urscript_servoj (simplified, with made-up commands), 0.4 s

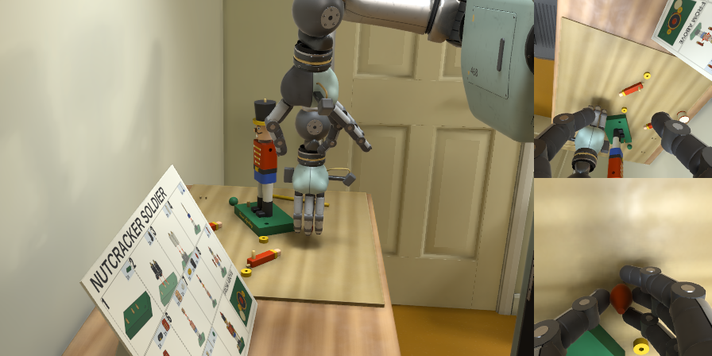R joints 102 17 -128 107 -54 1 98, 461 -84 46, 0 0 -100, 19 98 0, 18, tips 0 -20 145, 23 6 146, 0 16 147, -23 5 146. L joints 128 44 -119 109 -65 30 -18, 519 178 304, 3 -25 -97, 100 7 1, 52, tips 0 36 145, 23 -103 129, 0 -34 146, -23 -103 129. Torso joints 776. Base. Camera 668 1179 590, -8 -94 -32, -100 8 2
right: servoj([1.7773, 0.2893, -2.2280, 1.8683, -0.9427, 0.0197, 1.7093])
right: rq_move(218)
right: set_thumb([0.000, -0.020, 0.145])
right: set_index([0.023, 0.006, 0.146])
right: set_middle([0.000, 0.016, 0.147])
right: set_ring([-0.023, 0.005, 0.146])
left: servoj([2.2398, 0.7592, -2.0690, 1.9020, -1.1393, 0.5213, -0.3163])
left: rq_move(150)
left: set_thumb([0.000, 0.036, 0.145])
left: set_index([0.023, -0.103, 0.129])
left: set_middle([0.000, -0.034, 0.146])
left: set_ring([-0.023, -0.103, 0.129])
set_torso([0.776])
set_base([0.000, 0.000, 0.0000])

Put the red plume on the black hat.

right: servoj([1.9493, 0.3302, -2.1662, 1.9695, -1.0082, 0.1525, 1.7174])
right: rq_move(253)
right: set_thumb([0.000, -0.013, 0.142])
right: set_index([0.023, 0.003, 0.145])
right: set_middle([0.000, 0.009, 0.145])
right: set_ring([-0.023, 0.003, 0.145])
left: servoj([2.2388, 0.7594, -2.0694, 1.9024, -1.1385, 0.5199, -0.3161])
set_base([0.000, 0.000, 0.0003])
